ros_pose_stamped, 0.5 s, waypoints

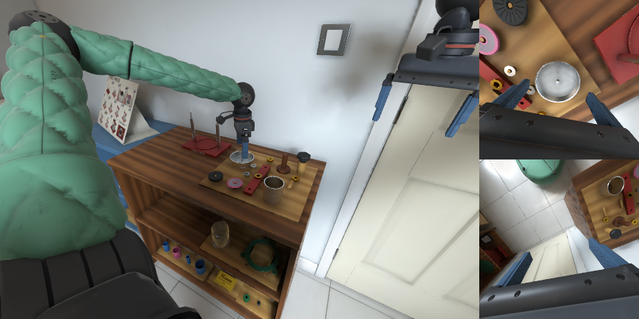R 638 62 1110, 0 0 -100, 0 100 0, 110. L 641 526 872, 0 0 -100, 61 79 0, 110. Camera 126 65 1260, 62 57 -54, 68 -74 0
right_pose: {position: {x: 0.6375, y: 0.0622, z: 1.1100}, orientation: {x: 0.000, y: -1.000, z: 0.001, w: 0.001}}
right_gripper: {position: 0.1100}
left_pose: {position: {x: 0.6410, y: 0.5256, z: 0.8724}, orientation: {x: -0.321, y: -0.947, z: -0.002, w: 0.001}}
left_gripper: {position: 0.1100}

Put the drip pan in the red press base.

right_pose: {position: {x: 0.6385, y: 0.0620, z: 1.1094}, orientation: {x: 0.000, y: -1.000, z: 0.001, w: 0.001}}
left_pose: {position: {x: 0.6388, y: 0.5241, z: 0.8280}, orientation: {x: -0.342, y: -0.940, z: -0.001, w: 0.002}}
